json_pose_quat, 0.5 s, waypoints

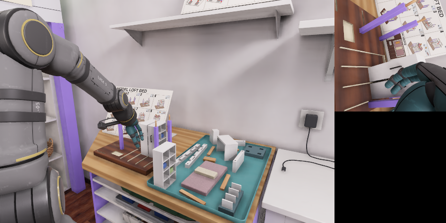R 487 138 132, 17 -25 -95, 85 53 1, 51, tips 13 7 105, 20 71 105, 5 71 105. Base. Camera -45 -349 438, 80 54 -26, 55 -83 -2
{"arm": {"position": [0.487, 0.138, 0.132], "rotation": [0.138, 0.478, 0.865, -0.068], "gripper": 0.051, "thumb": [0.013, 0.007, 0.105], "index": [0.020, 0.071, 0.105], "middle": [0.005, 0.071, 0.105]}, "base": [0.000, 0.000, 0.000]}

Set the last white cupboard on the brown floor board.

{"arm": {"position": [0.458, 0.093, 0.153], "rotation": [0.080, 0.736, 0.668, -0.075], "thumb": [0.013, 0.008, 0.105]}}
